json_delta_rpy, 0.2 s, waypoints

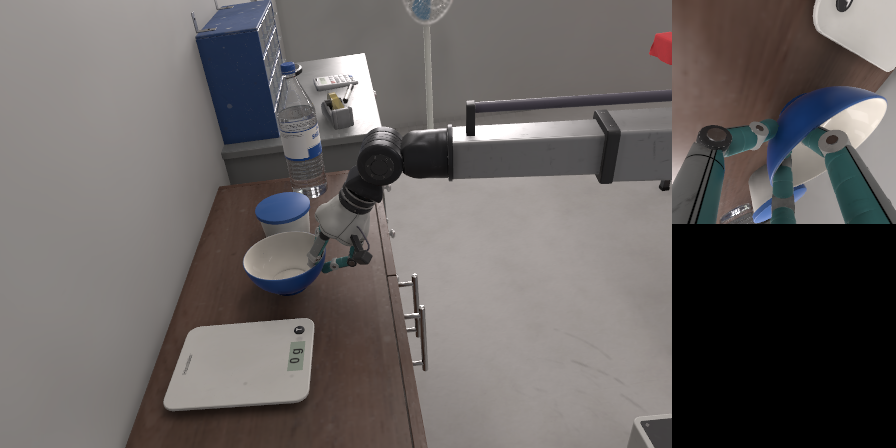R 229 916 862, 11 53 -84, 16 83 54, 0, tips 0 -14 144, 4 0 144, -5 1 145. Camera -517 821 1419, 84 6 -54, -2 -99 -13

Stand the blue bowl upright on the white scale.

{"arm": {"position": {"x": -18.1, "y": 5.7, "z": 16.8}, "rotation": {"roll": 6.1, "pitch": -1.0, "yaw": 1.7}, "grip": 0.25, "thumb": {"thumb_x": 0.0, "thumb_y": 25.1, "thumb_z": -16.0}, "index": {"index_x": -34.0, "index_y": -16.0, "index_z": -32.0}, "middle": {"middle_x": 34.0, "middle_y": -16.1, "middle_z": -32.0}}}
